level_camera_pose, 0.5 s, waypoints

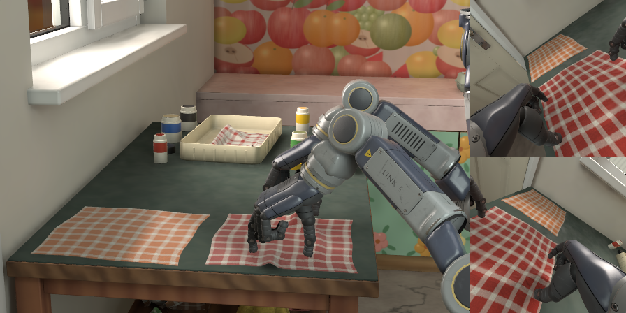R 106 469 1376, -4 99 -13, -99 -2 16, 48, tips 15 4 125, 15 90 125, 6 44 74, -10 40 66, -22 39 59. L 75 469 1178, 1 99 13, 99 1 -16, 49, tips 15 -3 125, 15 -91 126, 6 -44 74, -10 -41 66, -22 -39 60. Base. Camera 1278, 0 26 97, 100 0 0
R527617594496599487401498516048t500500500i500500500m500500500r500500500l500500500 L519617544501599513599501484049t500500500i500500500m500500500r500500500l500500500 B500500500

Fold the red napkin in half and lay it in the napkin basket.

R527621594496599487401498516049i500501500 L519620544501599513599501484050m500500499
